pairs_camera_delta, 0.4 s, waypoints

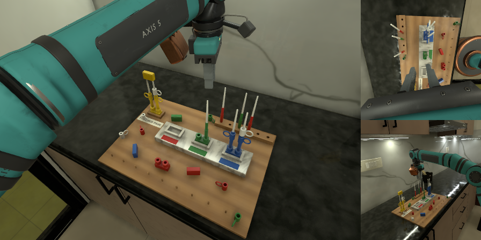R 77 -104 540, 12 75 65, -26 66 -71, 27. Camera 587, -6 -69 -72

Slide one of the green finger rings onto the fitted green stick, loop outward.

position x=+16 y=+25 z=+113 rotation rx=-5.0 ry=+26.3 rz=+11.8
